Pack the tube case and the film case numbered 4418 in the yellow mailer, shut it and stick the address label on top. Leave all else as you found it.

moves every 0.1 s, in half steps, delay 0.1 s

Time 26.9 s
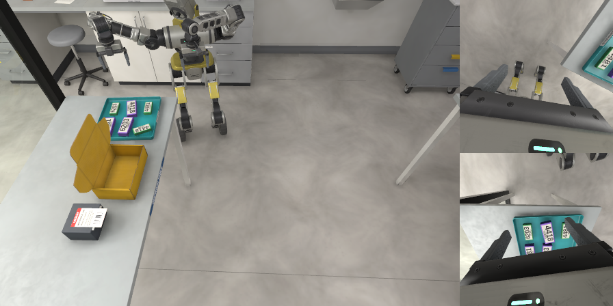C551 R353714565500600500598500520110e321684624 L454716561500600500402500480110e505673611

hold
B501500504
B503500516
B506500532
R502500498 B509500547
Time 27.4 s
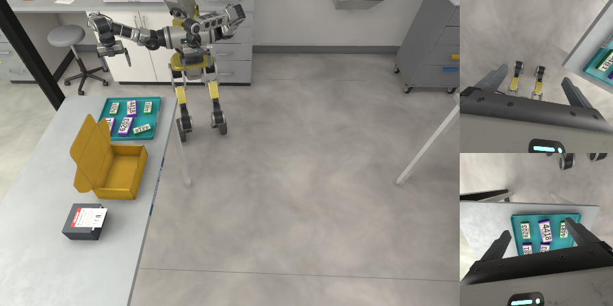C551 R358714560500600500597500525110e323684618 L459716561500600500403500475110e508673613

L502500498 B512501558
R502500498 L504500501 B513501566
B514501569
B513501569
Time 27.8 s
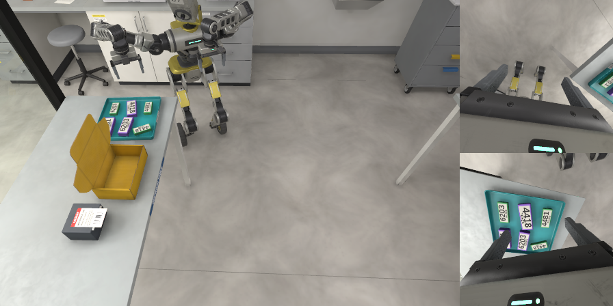C551 R382714542500600500590500543110e336684592 L481716562500600500410500457110e519673623

R500500500 B512501565
B511500557
L498500500 B509500545
B506500530
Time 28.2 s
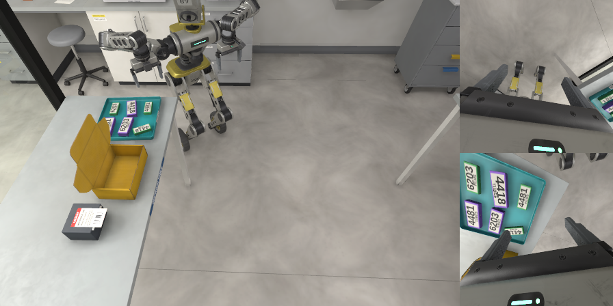C551 R406714530500600500582500558110e352684571 L500716567500600500418500442110e526673634

B503500515
R496500501 L498500500 B503500504
B508500500
B515500500
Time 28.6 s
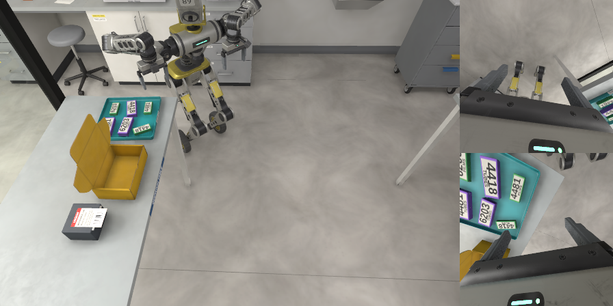C551 R410714528500600500580500560110e355684568 L503716567500600500420500440110e528673634

B524500502
B531500503
B538500503
B544501504
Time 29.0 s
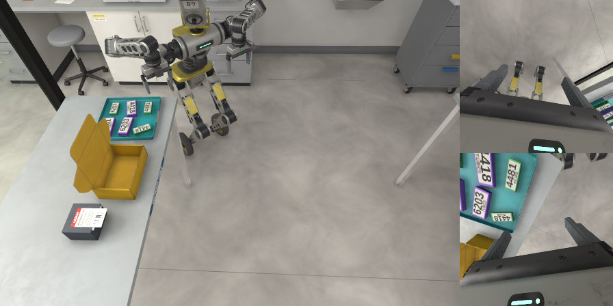C551 R418714517500600500580500561110e364684557 L511716558500600500420500440110e535673625

B550501505
B555500505
B560500505
B563500506
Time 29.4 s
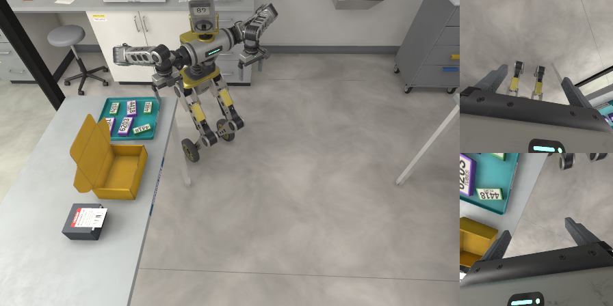C551 R435714498500600500579500562110e379684537 L527716540500600500421500438110e550673607

L500500500 B566500506
B569500506
B571501506
B572501506
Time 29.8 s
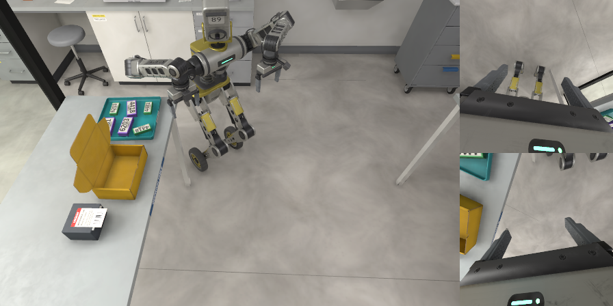C551 R456714474500600500578500563110e400684512 L547716517500600500422500437110e569673585

B571501506
B570500507
B569500507
B567500506
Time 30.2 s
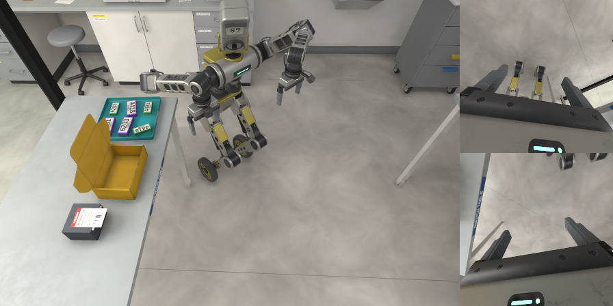C551 R478714450500600500576500565110e421684486 L569716495500600500424500435110e589673563

B563500505
B559500505
B554501505
B549501504
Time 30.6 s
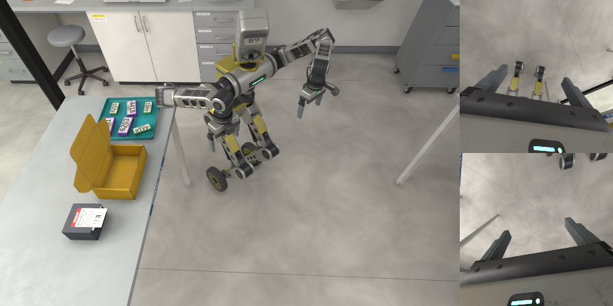C551 R497714430500600500575500566110e440684465 L587716476500600500425500434110e607673545

B544500504
B538500504
B530500503
B523500502
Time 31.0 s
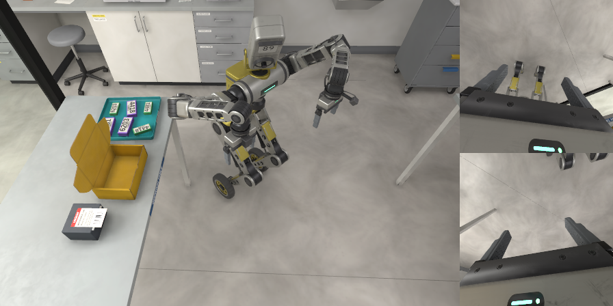C551 R510714417500600500575500567110e452684452 L600716464500600500425500433110e618673533

B516500501
B508500501
hold
hold
